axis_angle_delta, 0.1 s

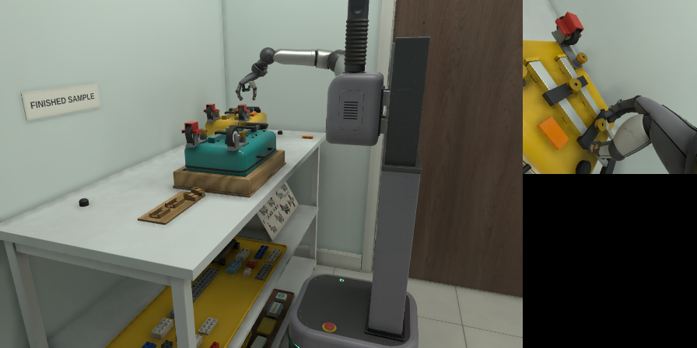R 545 -351 952, 2 -15 -99, 99 13 0, 44, tips 12 11 104, 20 68 106, 5 68 106, -8 33 56. Base. Camera -86 1236 1153, 32 -89 -31, -94 -33 -1

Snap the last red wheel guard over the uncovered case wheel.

position: 0.4 -8.0 -1.6; rotation: -0.39 -0.07 0.92 3.8; thumb: 0.0 0.0 0.0; index: 0.0 0.0 0.0; middle: 0.0 0.0 0.0; ring: 0.0 0.0 0.0
base: 0.0 0.0 0.0
